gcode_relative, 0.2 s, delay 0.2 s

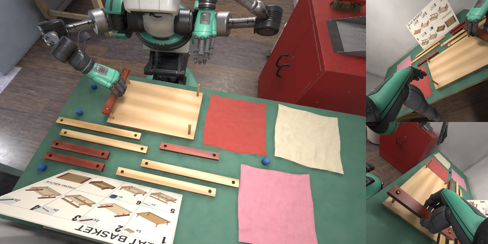R 558 -111 898, -1 0 -100, 4 100 0, 22, tips 15 26 124, 21 64 125, 4 63 126, -12 62 122, -28 60 109. L 412 199 998, 0 0 -100, -100 0 0, 96, tips 15 12 123, 21 -106 124, 4 -106 125, -13 -107 122, -28 -104 102. Base. Camera 1012 198 1511, -48 -4 -88, -10 99 1

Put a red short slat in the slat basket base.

T1 G91 G1 X0.5 Y0.2 Z-0.6 A0.0 B0.0 C0.0 S7.3
